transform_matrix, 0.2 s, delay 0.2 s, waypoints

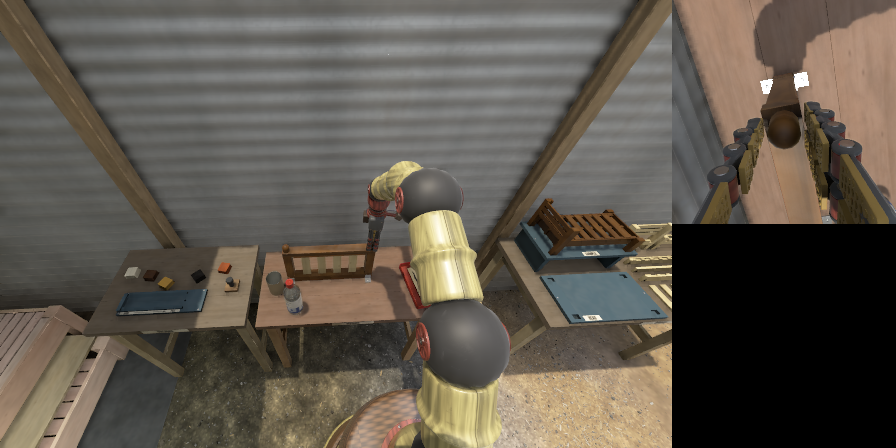R 717 -72 235, 1 0 -100, -97 26 -1, 37. Camera 60 178 1082, 67 -10 -73, -15 -99 0
matrix: -0.256 -0.967 0.005 0.717 -0.967 0.256 -0.001 -0.072 0.000 -0.005 -1.000 0.235; gripper: 0.037

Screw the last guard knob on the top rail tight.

matrix: 0.611 -0.792 0.007 0.717 -0.792 -0.611 0.004 -0.071 0.001 -0.008 -1.000 0.235
